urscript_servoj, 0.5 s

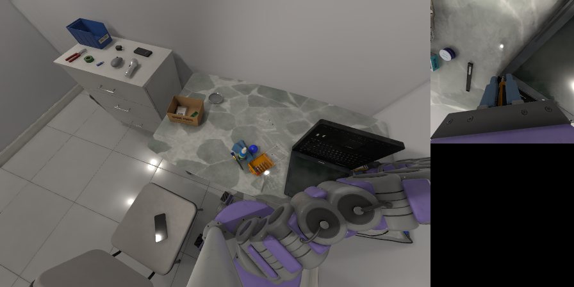R joints 13 21 18 13 -4 17 -103, 602 -354 59, 25 5 -97, -82 54 -19, 19. Torso joints 17. Base. Camera 24 173 796, 38 24 -89, 54 -84 0
servoj([0.2294, 0.3695, 0.3192, 0.2286, -0.0620, 0.2994, -1.8013])
rq_move(203)
set_torso([0.017])
set_base([0.000, 0.000, 0.0000])

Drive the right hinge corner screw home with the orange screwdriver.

servoj([0.1393, 0.3841, 0.3596, 0.2027, -0.1139, 0.3247, -1.1300])
rq_move(255)
set_base([0.000, 0.000, 0.0002])
